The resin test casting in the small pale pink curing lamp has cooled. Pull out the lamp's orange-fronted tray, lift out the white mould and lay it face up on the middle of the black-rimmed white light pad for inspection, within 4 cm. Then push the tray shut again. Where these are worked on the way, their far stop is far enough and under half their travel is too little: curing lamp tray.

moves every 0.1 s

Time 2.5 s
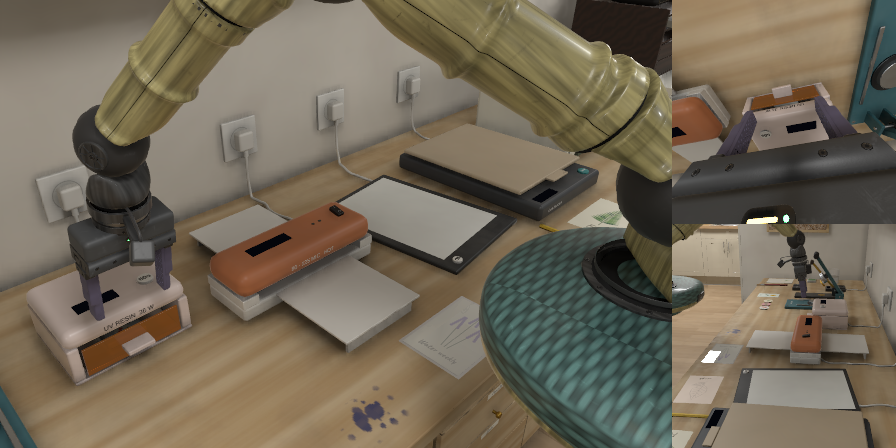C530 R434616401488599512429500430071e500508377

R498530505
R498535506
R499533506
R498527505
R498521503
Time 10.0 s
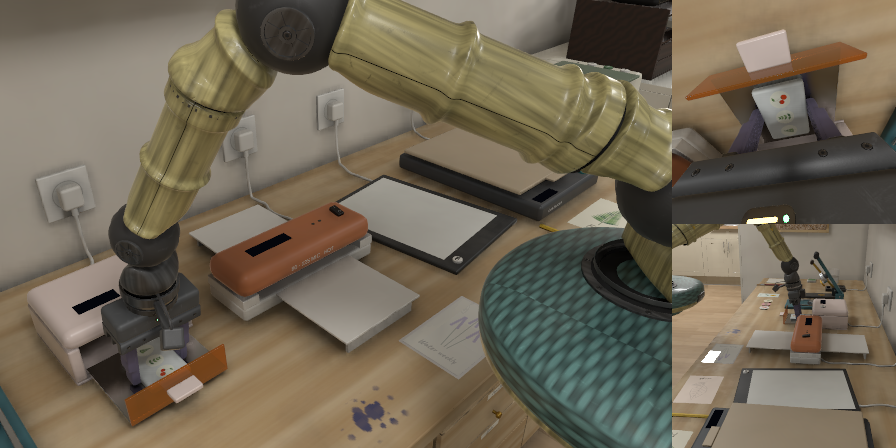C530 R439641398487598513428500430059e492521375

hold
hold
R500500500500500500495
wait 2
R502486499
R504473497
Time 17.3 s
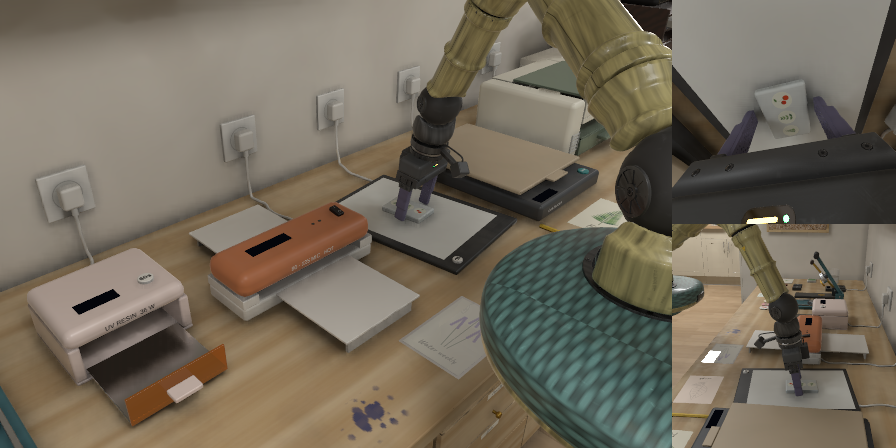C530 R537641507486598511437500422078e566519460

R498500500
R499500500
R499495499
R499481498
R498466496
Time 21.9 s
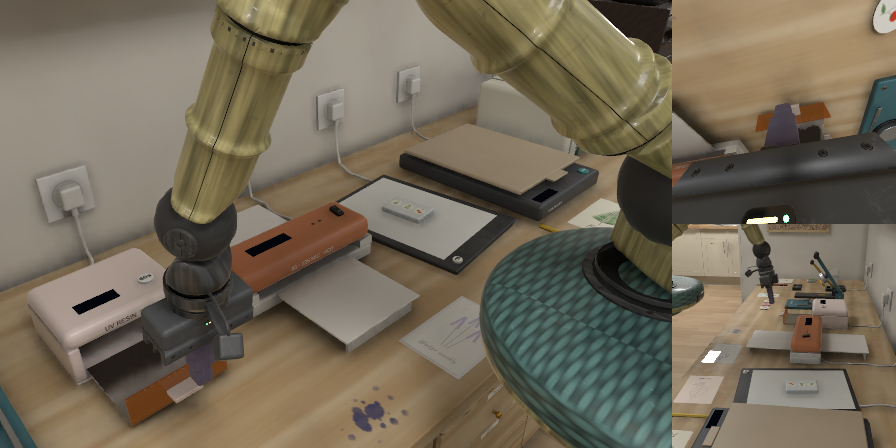C530 R460626377488598512428500430000e507501357

R498515500
R498526500
R497531501
R496527503500499500500
R495518506
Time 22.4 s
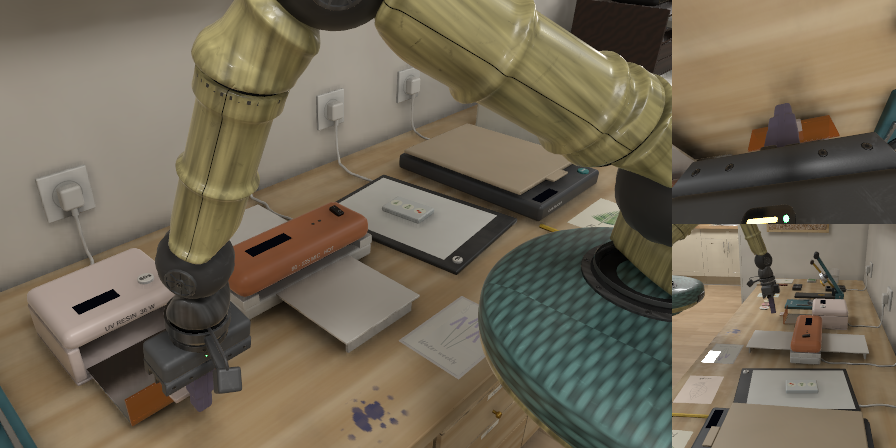C530 R458638378488598512429500430000e500510359

R492510509
R489504511
R487500514
R483499519
R477499525
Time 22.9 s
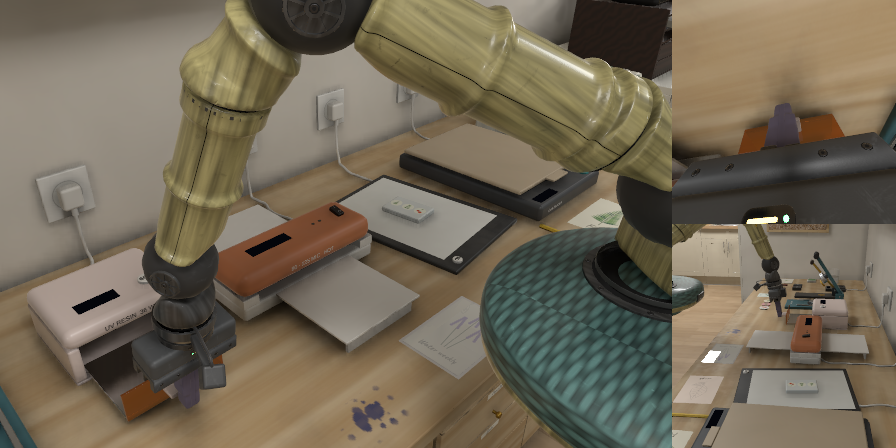C530 R452641384488599512429500429000e496515364

R475499528
R476499527
R477499527
R478499525
R483499519
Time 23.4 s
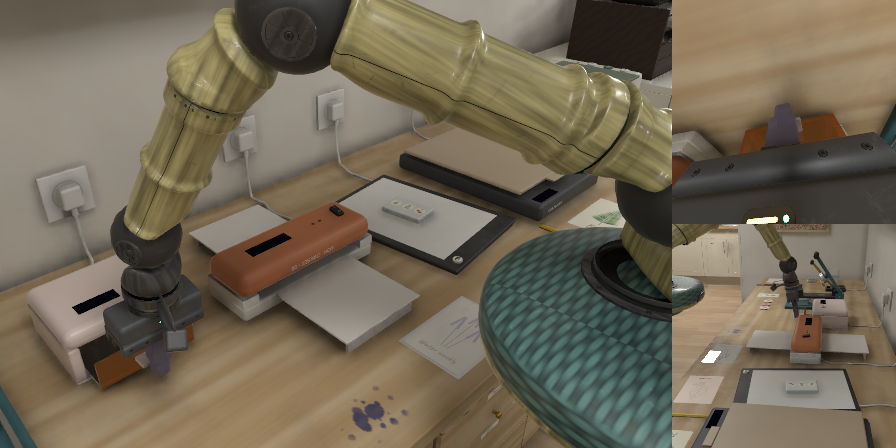C530 R440641396488599512429500430000e492521374

R488499513
R491499509
R493499506
R495499504
R497499503
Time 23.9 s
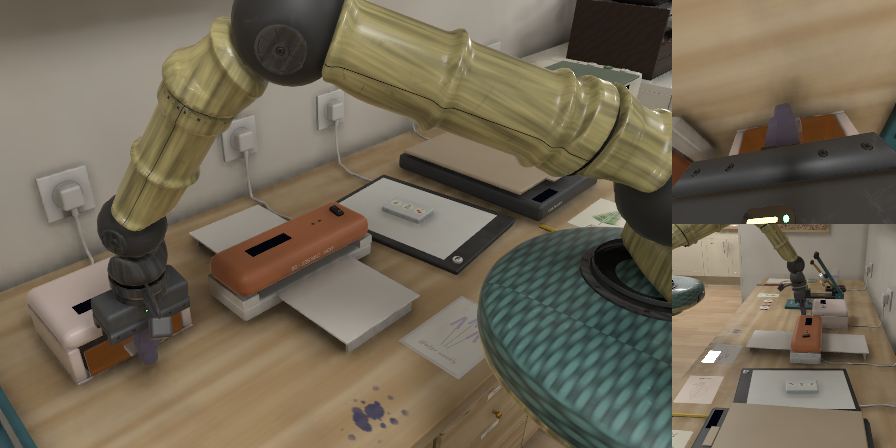C530 R435641402488599512429500430000e491524377

R499498503
R498499504
R497499502
hold
R498499500
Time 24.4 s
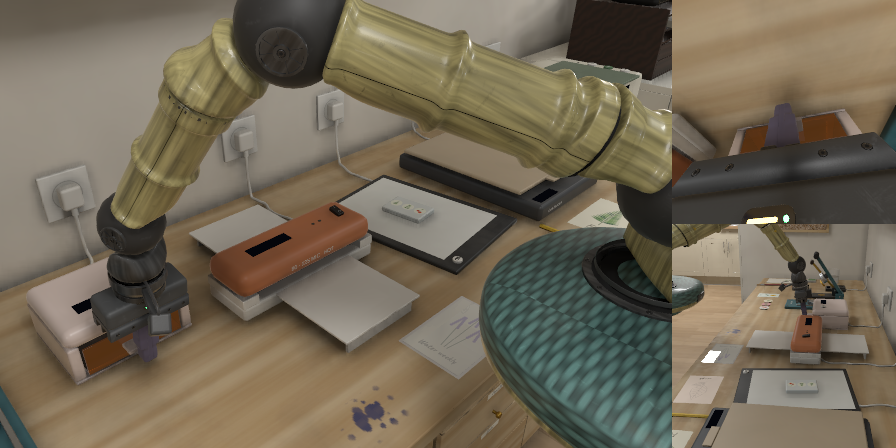C530 R434641403488599512429500430000e491525377

hold
R501498497
R509494489
R518486482500500500540
R521473478500500500540
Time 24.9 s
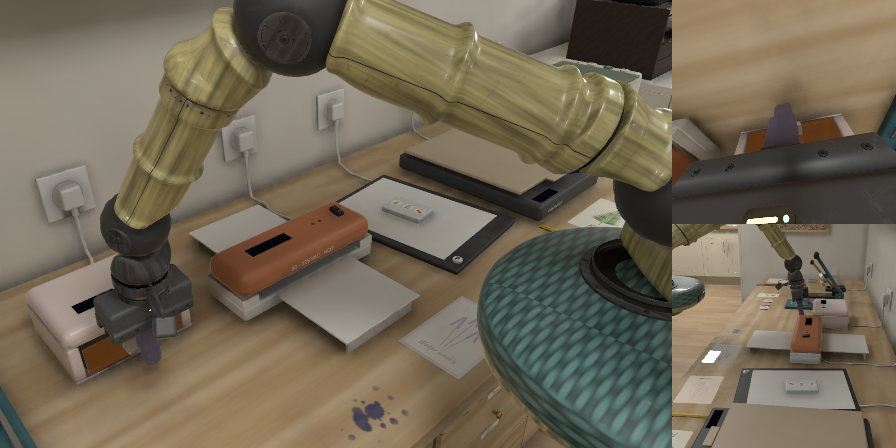C530 R438638399488599512429500429008e493520374

R518463482500500500540
R514462487500500500540
R511466491500501500540
R507474494500501500540
R504483496500500499522
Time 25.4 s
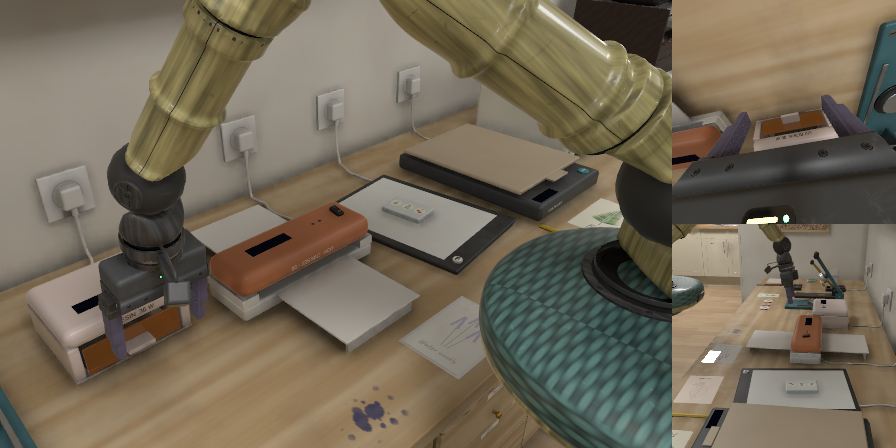C530 R444621392487598512429500430098e502504368

R503492497
hold
R500500500
R499500500
hold
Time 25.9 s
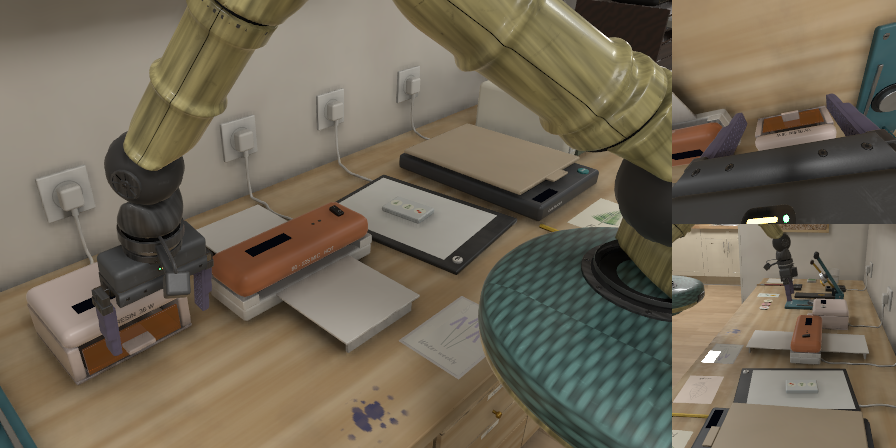C530 R445618391488599512429500430110e503503368

hold
hold
hold
hold
hold
hold
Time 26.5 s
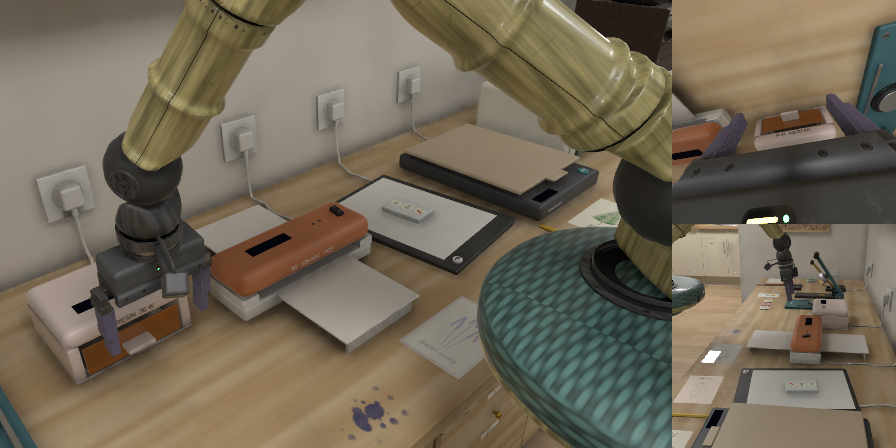C530 R445618392488599512429500430110e503503368

hold
hold
R500500500
R500500499
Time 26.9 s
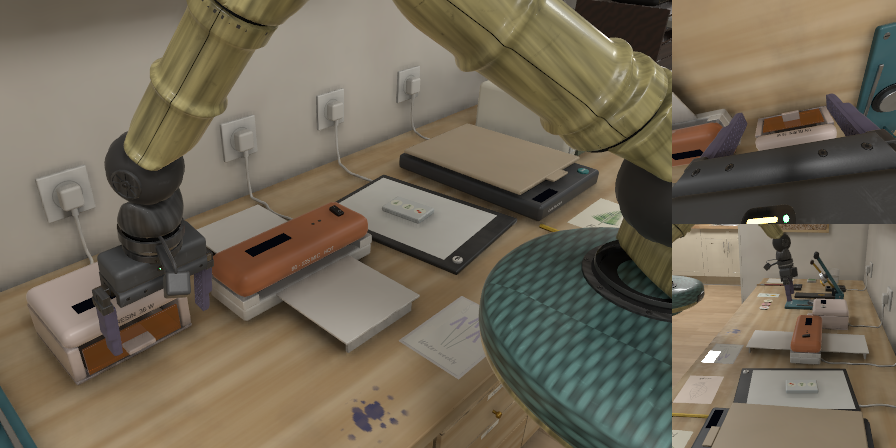C530 R445618391488599512429500430110e504503368

hold
hold
hold
hold
hold
R500500501
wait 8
R500500501
hold
R501499501
done
